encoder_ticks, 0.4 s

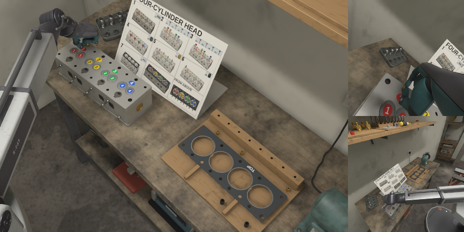R joints -54 86 217 -27 -59 48, 561 609 115, 1 0 -100, 97 25 1, 0, tips 18 38 103, 19 58 105, 7 33 76, -8 29 69, -17 31 61. Torso joints 708. Base. Camera 266 -555 1274, 29 51 -81, 87 -50 0
1432,3032,217,1745,1379,2591,0,18,38,103,19,58,105,7,33,76,-8,29,69,-17,31,61,708,0,0,2048

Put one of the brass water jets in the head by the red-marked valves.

1432,3027,218,1744,1382,2594,0,18,39,102,19,53,103,7,33,77,-8,29,67,-16,31,62,708,0,0,2048
